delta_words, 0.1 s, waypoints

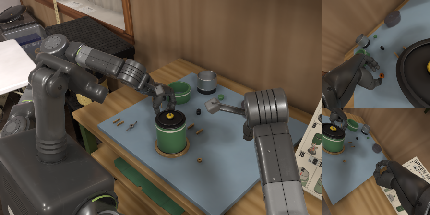R 188 560 586, -1 100 0, 33 1 94, 0, tips 33 78 95, 29 109 121, 5 40 64, -10 38 59, -22 37 54. L -30 686 915, 0 100 0, -74 0 -68, 27, tips 14 -26 124, 23 -68 125, 6 -68 125, -10 -40 66, -21 -39 60. Base. Camera 745, -4 59 81, 100 6 0

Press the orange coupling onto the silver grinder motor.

R right 1t500501499i500501500m500500501r500499500l500500500 L down 4 cw 1 open 1t500500500i500500500m500500500r500500500l500500500 B500500500
